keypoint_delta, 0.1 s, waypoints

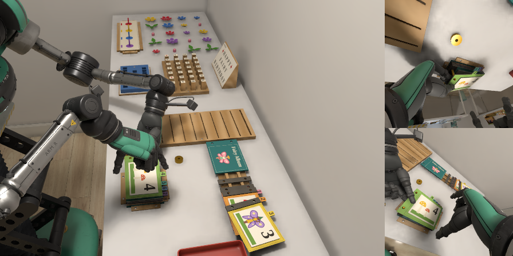R -111 601 602, -1 100 1, 99 1 15, 71, tips 16 -12 123, 15 105 124, 6 44 74, -10 40 66, -21 39 59. L -127 671 705, -32 14 -94, 3 -99 -16, 0, tips 16 -38 124, 24 -49 125, 7 -48 123, -11 -43 56, -22 -42 51. Base. Camera 719, 1 62 78, 100 -2 0

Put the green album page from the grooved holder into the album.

R501501499495500499504500500t500500500i500500500m500501499r500500499l501500500 L500498498501499501501499501t500503500i500499500m500499500r501501500l500500500 B500500500
